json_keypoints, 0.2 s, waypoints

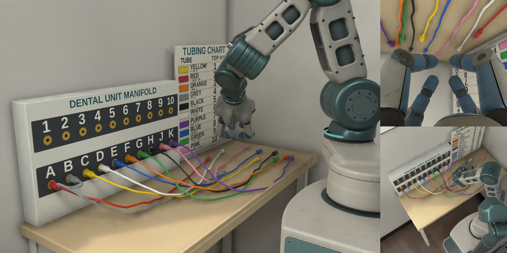R 464 -215 952, 31 -64 -70, 86 -14 50, 32, tips 0 -26 158, 26 0 158, 0 26 157, -25 0 158. Camera -70 745 1212, 58 -79 -23, -81 -59 -1
{"arm": {"points": [426.7, -138.0, 1036.5, 441.3, -211.1, 938.9, 486.0, -218.3, 964.9], "thumb": [0.0, -25.5, 157.5], "index": [26.0, 0.0, 157.8], "middle": [0.0, 25.7, 157.2], "ring": [-25.1, 0.0, 157.6]}}

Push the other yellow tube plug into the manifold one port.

{"arm": {"points": [432.6, -193.8, 1012.4, 434.2, -268.4, 914.8, 477.2, -283.2, 940.9], "thumb": [0.0, -25.8, 158.1], "index": [25.8, 0.0, 157.8], "middle": [0.0, 25.6, 158.0], "ring": [-25.4, 0.0, 157.7]}}
